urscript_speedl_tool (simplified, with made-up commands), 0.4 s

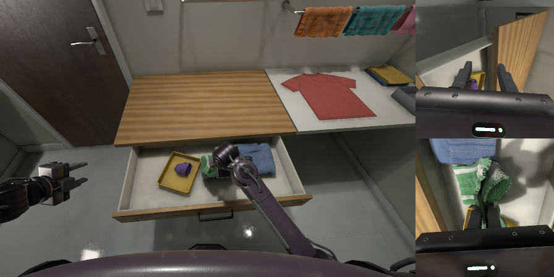R 50 637 347, -3 94 34, 8 34 -94, 9. L -425 527 264, 8 71 70, 8 -71 70, 45. Base. Head 0 52. Camera 1445, 0 79 61, 100 0 0

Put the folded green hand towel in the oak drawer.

right: speedl(in_tool([-0.005, 0.087, 0.046, 0.00, 0.00, 0.00]), a=5)
right: rq_move(238)
left: speedl(in_tool([0.000, 0.000, 0.000, 0.00, 0.00, 0.00]), a=5)
left: rq_move(150)
set_base([0.000, 0.000, 0.000])
set_head([0.00, 0.00])
